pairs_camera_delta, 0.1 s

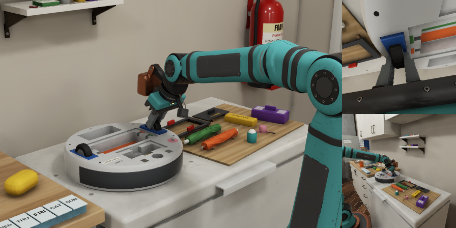R -53 26 1709, -38 67 63, -70 23 -67, 19. Camera 684, 1 -94 -33

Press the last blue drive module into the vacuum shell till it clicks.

position x=-2 y=+17 z=+9 rotation rx=-0.2 ry=+0.1 rz=-0.2 grip=-19
